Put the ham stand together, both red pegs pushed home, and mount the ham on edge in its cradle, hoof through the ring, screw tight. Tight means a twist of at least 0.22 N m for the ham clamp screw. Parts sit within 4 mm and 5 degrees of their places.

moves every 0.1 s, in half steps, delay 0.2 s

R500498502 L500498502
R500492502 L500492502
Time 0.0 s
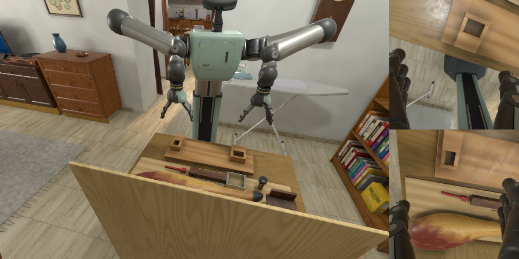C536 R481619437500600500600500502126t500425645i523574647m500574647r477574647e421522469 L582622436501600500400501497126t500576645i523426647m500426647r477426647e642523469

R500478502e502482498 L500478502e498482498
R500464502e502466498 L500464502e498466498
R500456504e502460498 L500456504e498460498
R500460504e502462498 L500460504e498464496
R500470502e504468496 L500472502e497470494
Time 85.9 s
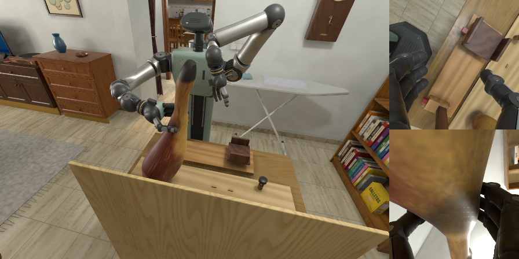C536 R489590381588506453547483587058t500458645i523532647m500534647r477534647e398606484 L542608459531595495522487403075t500547645i523455646m500454647r477454647e588512482

R490500499502506498500 Lt500505500i500495500m500495500r500495500
R485498494504512498500 Lt500508500i500491500m500492500r500492500
R474498485504518496500 Lt500511500i500489500m500489500r500490500
R467498478505526493500 L496500500498498502500t500512500i500489500m500489500r500489500
R462498472505532493500 L489502493497490506500t500512500i500489500m500488500r500489500
R460500470505532493500 L482504486495480513500t500513500i500489500m500489500r500488500
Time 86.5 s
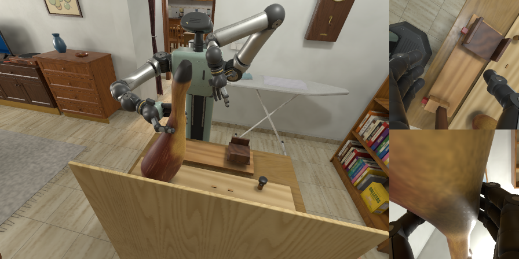C536 R486590378584505447553482583058t500458645i523532647m500534647r477534647e397607485 L542608459531595495522487403089t500554645i523447646m500447647r477447647e589512482

R456500469507534493500 L473508475492468521500t500511500i500489500m500490500r500488500
R456502471507534493500 L466512466491458527500t500512500i500493501m500492500r500490500
R457504475507532491500 L463514462493454529500t500508500i500494500m500493500
R453506475509532491500 L463516460494452531500t500504500m500496500r500498500e531536470
R451506476509532493500 L461518460496452531500e531538472
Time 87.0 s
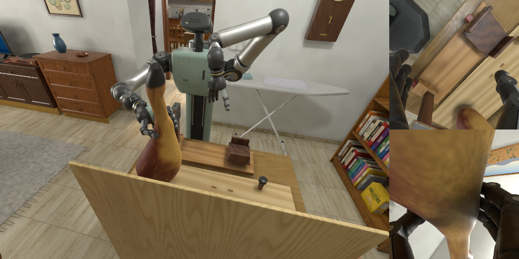C536 R476589368565503424574475562058t500458645i523532647m500534647r477534647e397612487 L536610453518598495545488412124t500571645i523429647m500430647r477428647e594517477

R453508477509532493500 L461520462500452530500i500499500e530542468
R451510480509534493500 L461522460502452532500e530546468
R449510480509532491500 L463522460504452532500e530548468
R446510484509530491500 L463522462508452531500e526550469
R440512489511530491500 L461522462510452531500e525550471
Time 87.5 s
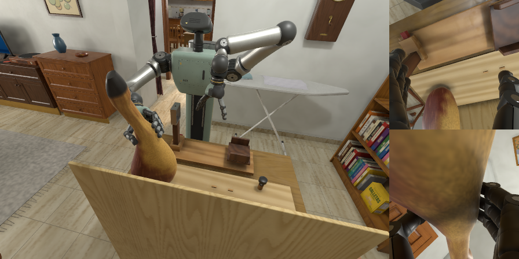C536 R462590359539504408587465536058t500458645i523532647m500534647r477534647e398614488 L525616441491600496582505442126t500576645i523426646m500426647r477426647e602528469

R437512493509530487500 L461524460514452531500e523552471
R433512498506528485500 L463524462516456530500e521554471
R428512507506524483500 L463526462518456532500e519556474
R421512515504522479500 L463528462520456532500
R420512526499520478500 L465528462522458530500
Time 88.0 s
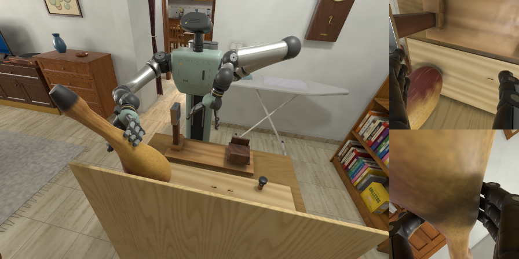C536 R441593353511509401587452506058t500458645i523532647m500534647r477533647e397616489 L512624428463593497592537490126t500576645i523426647m500426647r477426647e610545460

R417514530499518476500 L465528462524458529500
R418518536497514474500 L463530462528460531500
R422520541493512475500e471524548 L461530462530462531500
R425522545491512475500 L463532460532462530500
R429524549491510475500 L463532462534464532500
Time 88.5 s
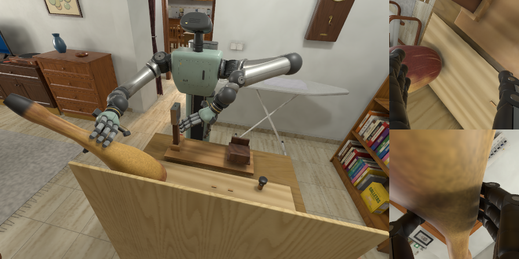C536 R418598358497508400576436492058t500458644i523532647m500533647r477533647e392622497 L503631418441581498576556532126t500576645i523426647m500426647r477426647e612557455

R433526550491510475500 L465534462536466532500
R437526550491512475500 L465534462538470532500
R439528549491512473500 L463534462540472532500e475562475
R443530549489510475500m500486497r500487497 L465534460540472530500
R446532551489510475500 L465536462542476529500
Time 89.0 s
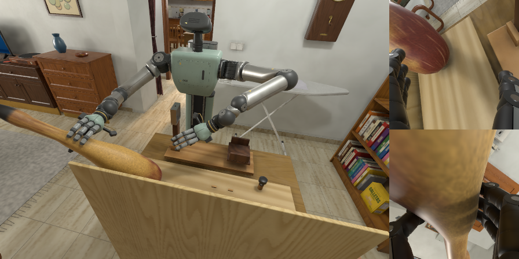C536 R395607369485504401557419488057t500457644i523530647m500532647r477531647e385629512 L491641406421562500543554572126t500576645i523426647m500426647r477426647e611574449

R446532551489512473500e493520545 L465538462544478531500
R449534546489512473500i500488496m500488497r500490498e495516539 L463538462546480531500
R449540542491510473500e500518534 L465540462546482529500
R450540540491508471500 L465542462545484527500
R460534535491508473500 L468536468541488525500
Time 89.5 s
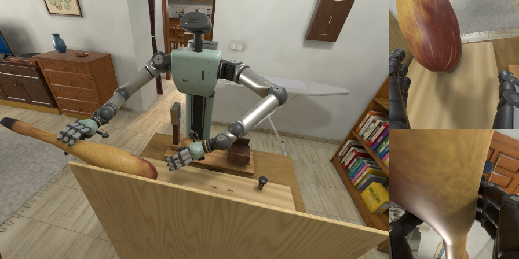C536 R377621381474502403535407489057t500456644i523529647m500530647r477529646e382635526 L480651395408539501512525596126t500576645i523426647m500426647r477426647e602593444

R473518525492506481500 L479528478531490521500e454576503
R486500518493504489500t500531494i500488496m500487497r500488497 L490518487520494514500e467558508
R497482510493502495500 Le480530504
L502498502
hold
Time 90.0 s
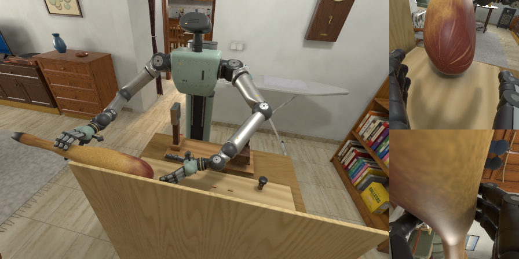C536 R365635388468505405515402490056t500455644i523528647m500529646r477528646e383639534 L471660386402519502500492600126t500576645i523426647m500426647r477426647e591614444

hold
hold
hold
L507494505
hold
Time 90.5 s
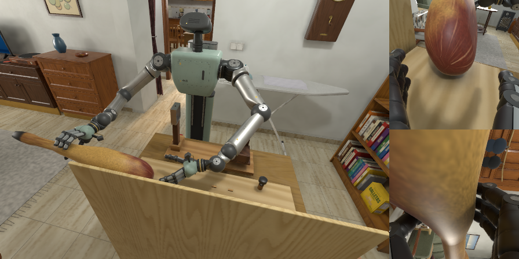C536 R365634388468503405515401492056t500454644i523527646m500528646r477527646e383639534 L471660386402519502500492600126t500576645i523426647m500426647r477426647e590615444

L506494503
hold
hold
hold
L492500503502502500500t500497500i500503500m500503500r500503500
L478506503506504497500t500495500i500505500m500505500r500505500e459514493
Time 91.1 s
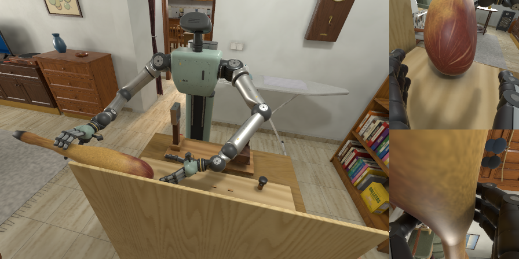C536 R365634388468503405515401492055t500454644i523526646m500527646r477526646e383639534 L472660386402519502500492600126t500576645i523426647m500426647r477426647e591614444

L458512503507508495500i500505500e432518488
L444520503509512495500t500496500i500504500m500504500r500504500e406516487
L440524505510510497500i500504500m500504500r500504500e400516490
L447526508506506497500t500497500i500504500m500504500r500504500
L457524509502502498500i500504500m500504500r500504500
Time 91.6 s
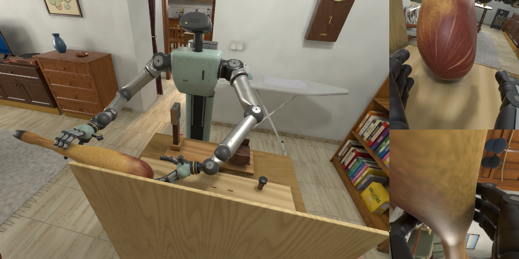C536 R365634388468503405515401491055t500454644i523526646m500527646r477526646e383639534 L461664386403522510507485599120t500570646i523432647m500432647r477432647e573618442

L463520508t500497499i500504499m500504499r500504499
L471518511t500497499i500501500m500504499r500504499
L477512513t500497499m500504499r500504499
L487504510t500497500m500499500r500505500
L495498509t500497500r500506500
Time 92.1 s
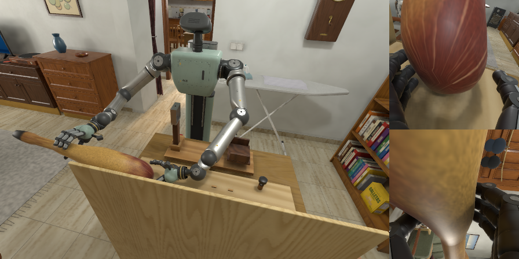C536 R365633388468503405515401492055t500454644i523526646m500526646r477525646e383639534 L450671386403523512508483598110t500566645i523432645m500438646r477439647e562620442

Lt500497500r500506501
Lt500497500r500506500
L503496506t500497500r500506500
Lr500505500
Lt500498500r500505500
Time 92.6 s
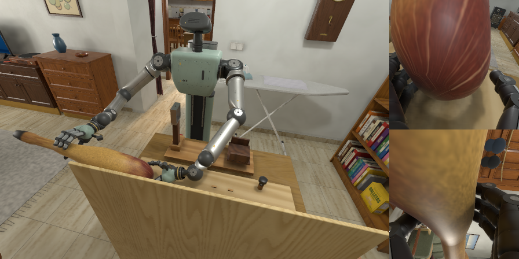C536 R365633388468503405515401492055t500454644i523526646m500526646r477525646e383639534 L448672387403523512508484598107t500562645i523430645m500437646r477447647e560621442

Lt500498500r500501500
Lt500498500
Lt500498500
L503494506t500498500
L501492506
L499492506t500498500
L497490506
hold
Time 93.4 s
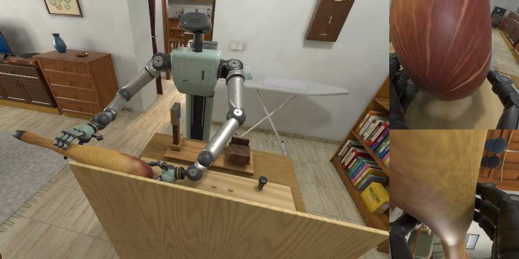C536 R365633388468503405515401492055t500454644i523526646m500526646r477525646e383639534 L448672387403523512508484598103t500557645i523430645m500437646r477450646e559621442

hold
L501492506t500493501i500509502m500506501r500507500
Lt500481501i500516504m500513502r500513500
Lt500471499i500521504m500517502r500517500
hold
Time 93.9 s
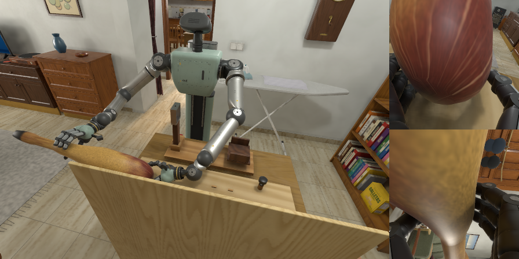C536 R365633388468503405515401492055t500454644i523526646m500526646r477525646e383639534 L447672387403523512508483598099t500556645i523431645m500439647r477450646e558621442

Lt500471498r500516500
Li500520503
Lt500478499i500515503m500511501r500512500
L499492508t500493500i500505501m500504500r500504500
L499494508t500501500i500499500m500499500r500499500
hold
R505486505498498498500 Lt500501500
R507486505496498498500 L501496508496500500500t500501500i500500501m500500501r500499500
R507486505494498499500 L501498508494500503500t500503501i500498501m500498501r500498500
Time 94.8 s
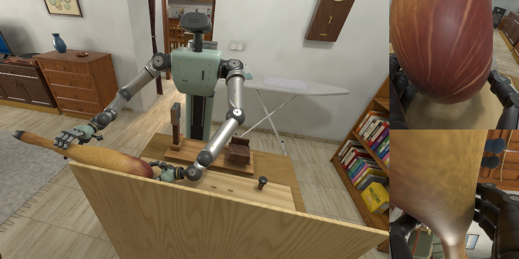C536 R365633388468503405515401492055t500454644i523526646m500526646r477525646e383639534 L447672387403523512508483598100t500556645i523430645m500438647r477449646e558621442

R506484503494496499500 L501502508492498503500t500508500i500496501m500495500r500493500
R504484504494496501500 L501506510490498503500t500509500i500498501r500489500
R504484504494496501500 L505508509490498501500t500506500i500500501r500489500
L505508507492498501500i500503501m500500499
R504486504496498498500 L503506506492498503500t500501500m500502500r500497500
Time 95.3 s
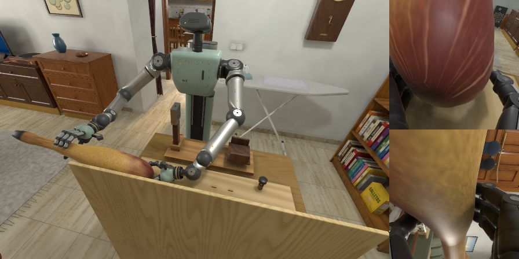C536 R365633388471498404516401497055t500454644i523526646m500526646r477525646e383640535 L446673388403522510508489599111t500563646i523426646m500434647r477443647e559622443

L501506508492498503500t500500499
L503504508494500501500m500502500
L505500505496500500500
hold
hold
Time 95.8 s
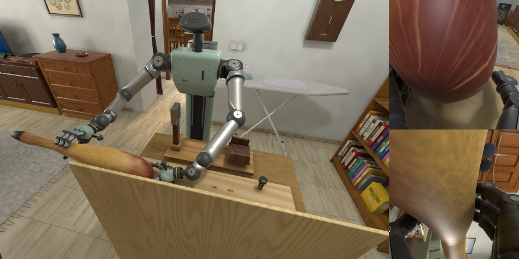C536 R366633388473496404516401500054t500454644i523526646m500526646r477525646e384640535 L446676389403521508507496600112t500565645i523428647m500435647r477436647e560625444

hold
Li500501500
hold
L507494505i500501500
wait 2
L504496504
hold
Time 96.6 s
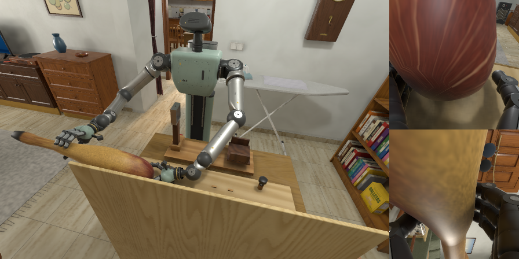C536 R366633388473496404516401500054t500454644i523526646m500526646r477525646e384640535 L446676389403521507507496600111t500565645i523429646m500436647r477436647e561625444

Lt500499500i500503500m500501500r500502500
Lt500496500i500506500m500505500r500505500
L504494502
Li500499500m500505500r500505500
Lt500498500i500498500m500505500r500505500
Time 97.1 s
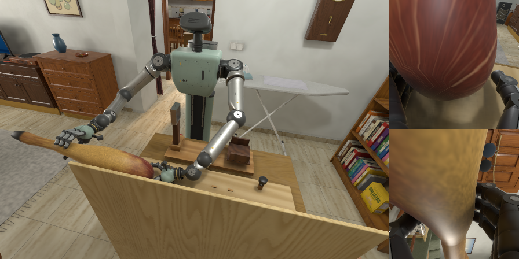C536 R366633388473496404516401500054t500454644i523526646m500526646r477525646e384640535 L446676389403521507507496600106t500563645i523432646m500439647r477439647e560625444

Lm500505500r500505500
L502496504t500498500m500505500r500505500
Lt500497500m500501500r500505500
Lt500497500m500499500r500505500
Lt500497500r500505500
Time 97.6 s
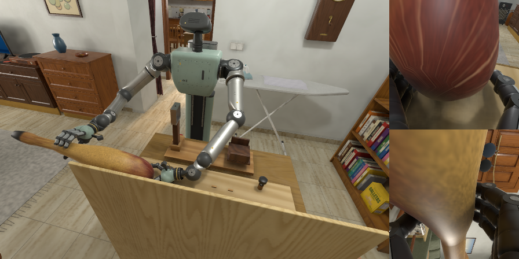C536 R366633388473496404516401500054t500454644i523526646m500526646r477525646e384640535 L446676388403521507507496600098t500560645i523431646m500445646r477446646e560625444

Lr500505500
Lt500497500r500505500
Lr500505500
Lr500505500
Lt500498500r500505500
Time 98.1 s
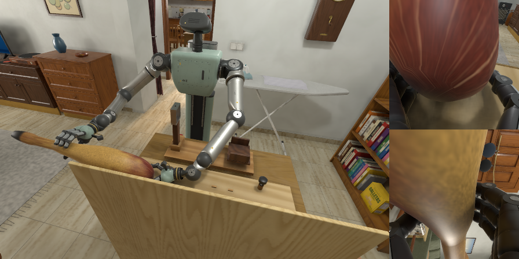C536 R366633388473496404516401500054t500454644i523526646m500526646r477525646e384640535 L446676388403521507507496600095t500556645i523431646m500444646r477454646e560625444

Lt500498500r500505500
Lt500497500r500505500
L502494504t500502500r500505500
L500492504r500505500
L498492504r500505500
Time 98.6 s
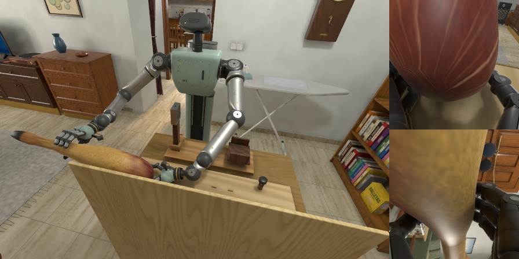C536 R366633388473496404516401500054t500454644i523526646m500526646r477525646e384640535 L446676388403521507507496600094t500555645i523431646m500444646r477461646e559625444

L498492504r500505500
L498492504t500493501i500504501m500504500r500502500
Lt500480501i500510503m500510501r500507499
L501492506t500469498i500516503m500515501r500512498
Lt500467498i500516503m500516501r500514498
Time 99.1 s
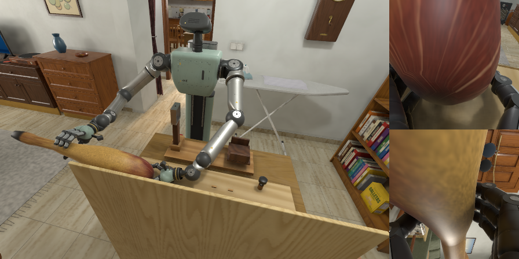C536 R366633388473496404516401500054t500454644i523526646m500526646r477525646e384640535 L445676388403522507507496600095t500557645i523432647m500444646r477464647e559624444

Lt500467497i500517503m500517501r500515498
L498488504i500517502m500517500
L498488504498498502500m500517500
hold
hold
R507486507498500498500
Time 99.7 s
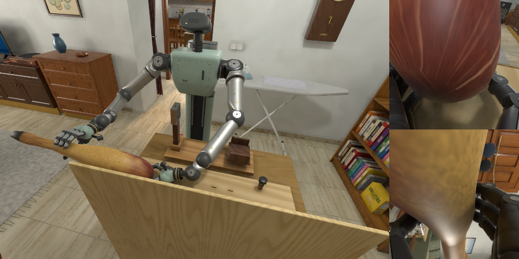C536 R365633388473496404516401500055t500454644i523526646m500526646r477525646e384640535 L445677388403522508507496600089t500554645i523436647m500447647r477467646e559625444

R507484511494498499500 L497486506496498502500
R508482515490496501500 L495484507492496503500
R508480519486496502500 L495484507490496503500
R509478521482496500500 L493482507486496504500
R507476523480494500500 L493480509485494506500
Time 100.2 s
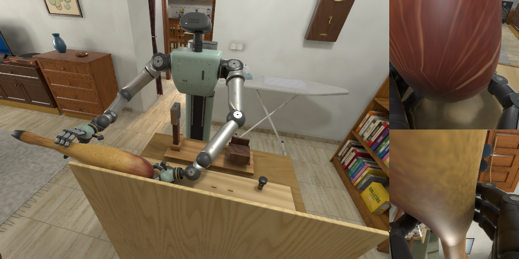C536 R366632389475492404517402504054t500454644i523526646m500526646r477525646e384640537 L445677389403522506506499600088t500553645i523436647m500447647r477467646e560625444

R507472523480494502500 L493476509483492506500
R507468523480494502500 L493470509481492506500
R505466524480494500500 L495464509483494506500
R505464522480496500500 L497456508483494506500
R504464520484496500500i500492498 L499450508483494506500
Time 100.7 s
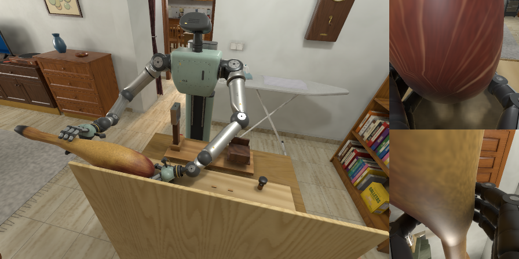C536 R367629394480476405519404520054t500454644i523525645m500526646r477525646e385643540 L445677390402521499502514599088t500554645i523437647m500448647r477468647e566627445

R508466517488496499500 L503448510485496508500e509490495
L505446509489496505500
R509482507496500500500 L503452506493498505500
hold
hold
